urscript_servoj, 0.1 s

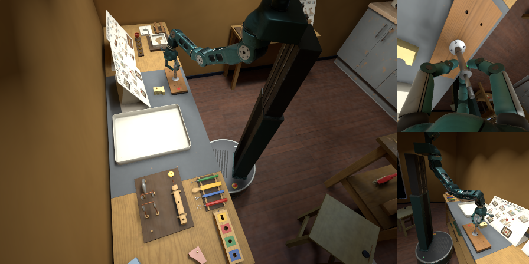R joints 41 49 51 25 -88 116, 509 -348 934, -19 -9 -98, -88 -42 21, 22, tips 0 -19 153, 17 10 152, -17 10 152. Torso joints 729. Base. Camera 242 840 1863, 2 -58 -82, -99 -13 6
servoj([0.7147, 0.8485, 0.8967, 0.4389, -1.5366, 2.0175])
rq_move(217)
set_thumb([0.000, -0.019, 0.153])
set_index([0.017, 0.010, 0.152])
set_middle([-0.017, 0.010, 0.152])
set_torso([0.729])
set_base([0.000, 0.000, 0.0000])

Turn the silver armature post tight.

servoj([0.7225, 0.9050, 0.7774, 0.4952, -1.7111, 1.5550])
set_thumb([0.000, -0.019, 0.152])
